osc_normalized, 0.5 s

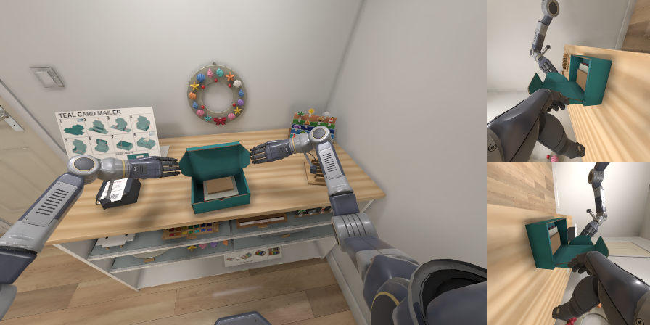R 646 -180 961, 66 32 -68, -34 93 11, 82, tips 15 -3 125, 21 96 125, 4 93 125, -12 96 122, -28 98 106. L 623 217 962, 69 -22 -68, 21 97 -11, 82, tips 15 3 124, 21 -96 126, 4 -93 126, -12 -97 121, -28 -97 106. Base. Camera 117 -13 1430, 73 -11 -67, -15 -99 0

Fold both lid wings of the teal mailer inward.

[-0.078, 0.289, -0.001, -0.001, 0.001, 0.057, -0.81, 0.000, 0.000, 0.000, 0.000, 0.000, 0.000, -0.005, 0.020, -0.002, 0.000, 0.000, 0.000, 0.000, 0.000, 0.000, -0.045, -0.294, -0.001, -0.002, -0.001, -0.069, -0.79, 0.000, 0.000, 0.000, 0.000, 0.000, 0.000, -0.003, -0.010, 0.002, 0.000, 0.000, 0.000, 0.000, 0.000, 0.000, 0.000, 0.000, 0.000]
